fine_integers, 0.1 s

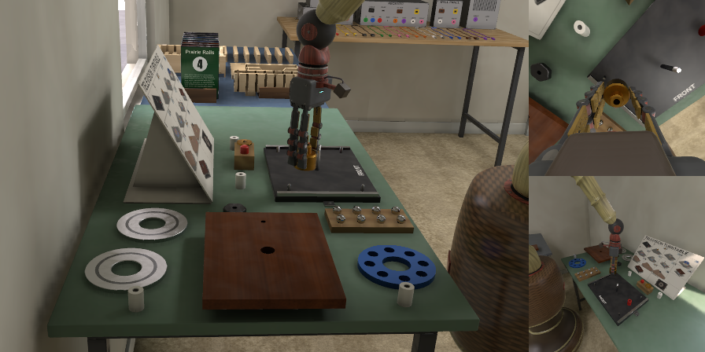R 539 -87 97, 1 1 -100, -38 -92 -1, 49. Base. Camera 302 1187 577, 23 -89 -38, -96 -27 4
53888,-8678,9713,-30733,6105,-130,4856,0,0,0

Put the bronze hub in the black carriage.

53739,-14093,11468,-30823,6118,-138,4022,-6,0,-2
